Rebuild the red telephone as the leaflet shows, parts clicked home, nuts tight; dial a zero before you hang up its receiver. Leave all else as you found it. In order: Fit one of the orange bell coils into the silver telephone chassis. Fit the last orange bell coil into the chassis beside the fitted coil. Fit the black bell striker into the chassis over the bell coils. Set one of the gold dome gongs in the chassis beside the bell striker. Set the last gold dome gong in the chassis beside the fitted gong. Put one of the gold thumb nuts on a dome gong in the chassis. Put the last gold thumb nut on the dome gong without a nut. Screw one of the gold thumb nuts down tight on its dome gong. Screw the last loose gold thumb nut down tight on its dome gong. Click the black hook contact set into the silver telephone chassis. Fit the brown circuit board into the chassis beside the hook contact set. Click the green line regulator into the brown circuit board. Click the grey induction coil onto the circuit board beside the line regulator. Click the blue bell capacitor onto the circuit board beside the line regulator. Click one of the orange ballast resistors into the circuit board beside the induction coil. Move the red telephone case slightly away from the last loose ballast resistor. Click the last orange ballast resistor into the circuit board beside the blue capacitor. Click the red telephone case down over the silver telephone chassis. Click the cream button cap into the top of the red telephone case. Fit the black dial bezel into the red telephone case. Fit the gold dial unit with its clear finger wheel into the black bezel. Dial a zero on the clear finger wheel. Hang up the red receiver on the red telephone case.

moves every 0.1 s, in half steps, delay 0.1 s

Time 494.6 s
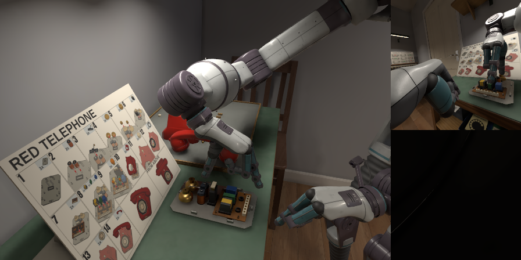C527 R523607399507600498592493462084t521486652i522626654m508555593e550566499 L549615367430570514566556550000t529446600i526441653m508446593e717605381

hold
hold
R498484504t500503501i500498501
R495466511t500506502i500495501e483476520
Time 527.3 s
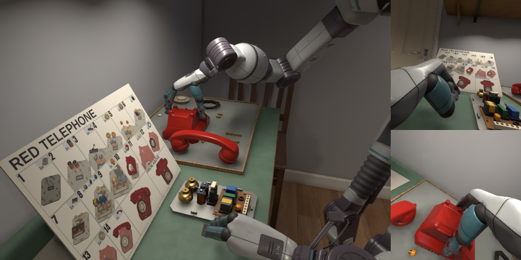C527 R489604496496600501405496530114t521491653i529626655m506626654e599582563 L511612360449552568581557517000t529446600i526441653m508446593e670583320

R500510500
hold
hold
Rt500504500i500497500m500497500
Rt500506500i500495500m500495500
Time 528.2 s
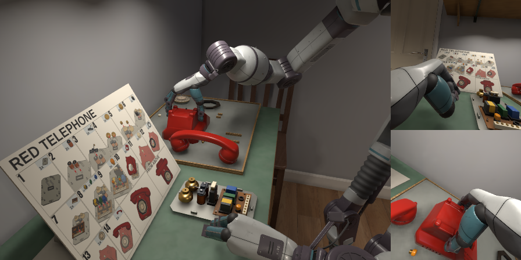C527 R489605496496600501405496530099t521499653i530618655m506618654e600583563 L511613360449552568581557517000t529446600i526441653m508446593e670583320

Ri500496500m500495500
Ri500496500m500495500
Ri500495500m500495500
Ri500495500m500495500
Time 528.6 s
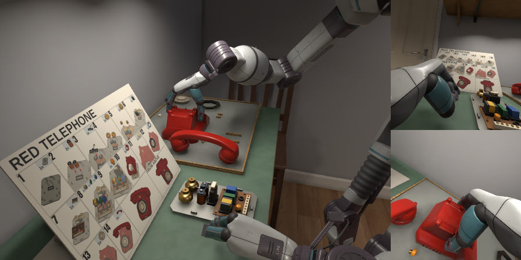C527 R489605496496600501405496530094t521498653i530613655m506613654e600583563 L511612360449552568581557517000t529446600i526441653m508446593e670583320

Rt500506501i500498500m500499500
Rt501523501i499489501m500495500
Rt502539499i499479500m500490499
Rt502545497i499473499m500486499
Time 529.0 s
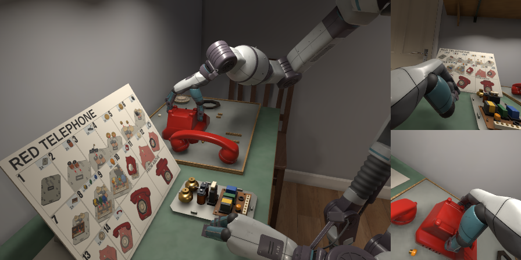C527 R489605496496600501405496530089t522502654i530612655m506612654e600583563 L511612360449552568581557517000t529446600i526441653m508446593e670583320

Rt502543496
Rt502543496i500472498m500484498
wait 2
R500492500
R498482501500502500500e491492504
R490472503500508500500
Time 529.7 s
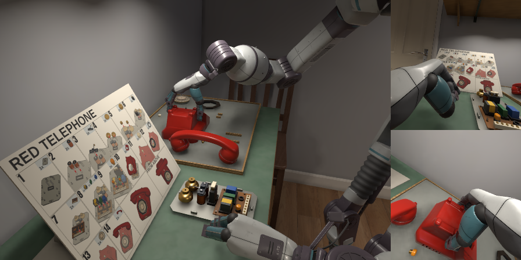C527 R489604496496600501405496531089t522502654i530611655m506612654e599582563 L511613360449552568581556517000t529446600i526441653m508446593e670583320

R482468506500518500500
R467476509500530500500
R455490513500540500500
R457508512500538500500
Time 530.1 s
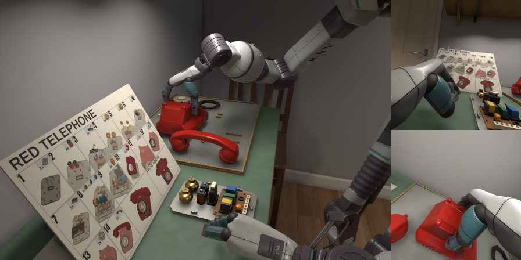C527 R483599498497600501413497549089t522502654i530611655m506612654e592583555 L511612360449552568581557517000t529446600i526441653m508446593e670583320

R467520509503530500500
R482520506503516500500
R494516502
R498514501
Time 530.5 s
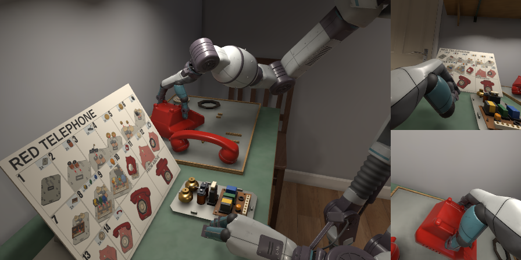C527 R478603500497600502421497561089t522502654i530611655m506612654e589585549 L511613360449552568581556517000t529446600i526441653m508446593e670582320

R500512500
hold
hold
hold
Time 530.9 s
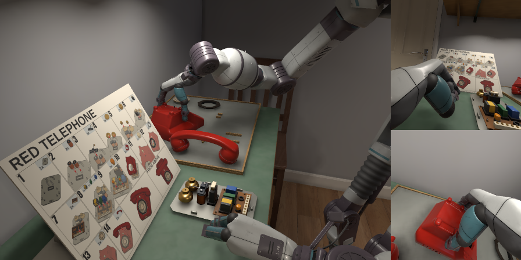C527 R478605500497600502421496561089t522502654i530611655m506612654e589586549 L511612360449552568581557517000t529446600i526441653m508446593e670582320

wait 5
Rt500522500i500486500m500492499
Rt501500500i500499500m500499500
Rt500499500i500501500m500501500
hold
Rt500501500i500501500m500501500
Rt500501500i500501500m500501500
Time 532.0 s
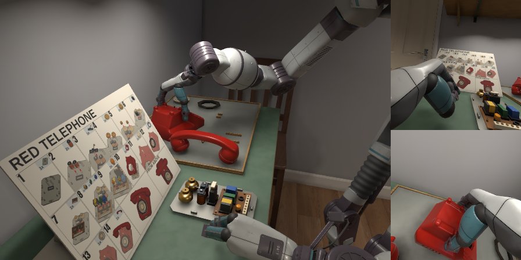C527 R478605500497600502421496561093t522499653i530613655m506613654e589586549 L511613360449552568581556517000t529446600i526441653m508446593e670583320

Rt500496500i500505500m500506500
Rt499491500i500511500m500510500
Ri500509500
Rt500497500i500504500
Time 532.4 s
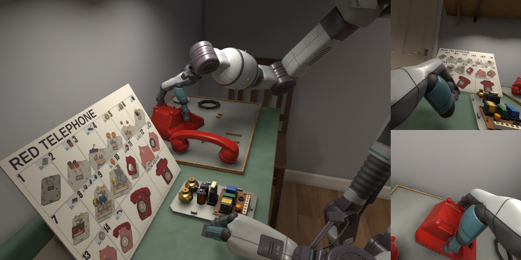C527 R478605500497600502421496561111t521491653i530623655m506622655e589586549 L511613360449552568581557517000t529446600i526441653m508446593e670583320

Rt500502500
hold
Rt500501500
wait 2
R500486500
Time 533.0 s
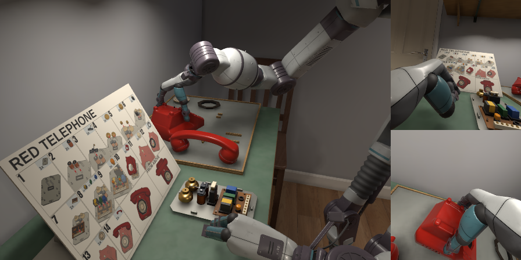C527 R478605500497600502421496561110t521493653i530623655m506623654e589586549 L511613360449552568581556517000t529446600i526441653m508446593e670583320

R500470500e488490507
R500452500
R500444500
R500448500
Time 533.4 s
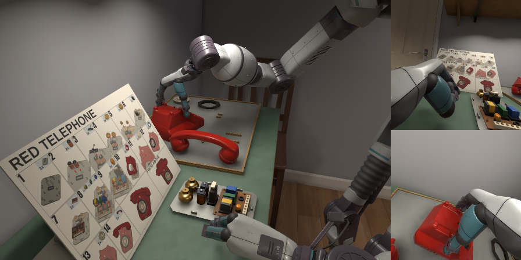C527 R478597500497600502421496561110t521493653i530623655m506623654e586583550 L511613360449552568581556517000t529446600i526441653m508446593e670583320

R500462500
R500482500
R500494500
hold
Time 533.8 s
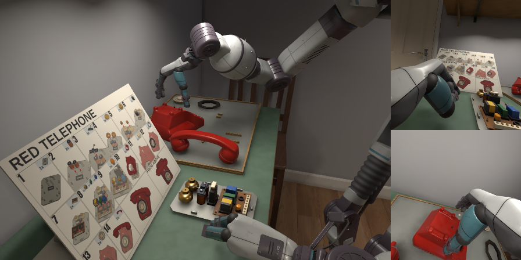C527 R478591500497600502421496561110t521493653i530623655m506623654e584582550 L511613360449552568581556517000t529446600i526441653m508446593e670583320

hold
Ri499500500m500499500
Rt500498500i497502500m500482498
Rt500496499i494504499m501450480
Rt500495499i493505498m502437453
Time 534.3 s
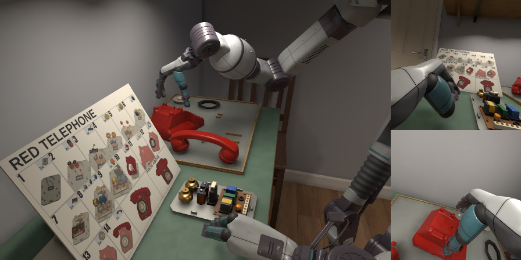C527 R478591500497600502421496561102t521491653i527626655m506601650e584582550 L511613360449552568581556517000t529446600i526441653m508446593e670583320

Rt501495498m502454445
Rt500497499m502481461
Ri499502499m501496483
Rm501499494
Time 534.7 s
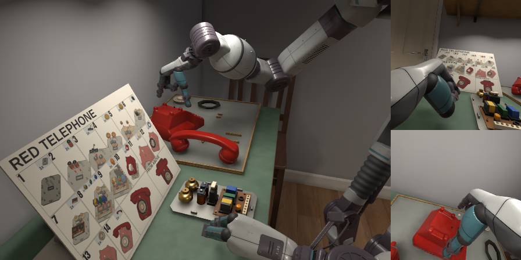C527 R478591500497600502421496561084t521487652i522627654m508555596e584582550 L511612360449552568581557517000t529446600i526441653m508446593e670583320

hold
hold
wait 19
R497486492t500508502i499497501
R493474480t500511502i499493501
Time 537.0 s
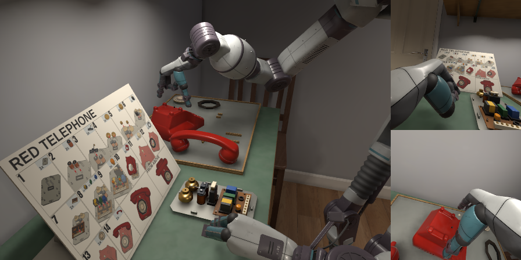C527 R478590500497600502421496561083t521487652i522626654m509555593e583582549 L511613360449552568581556517000t529446600i526441653m508446593e670583320

R482466451498498501500t501513501i500491500
R474470420495496504500t500512500i500491499e455494446
R470474398492492506500t500510499e457498435
R472484387488488507500t500509500i500494499e468506432
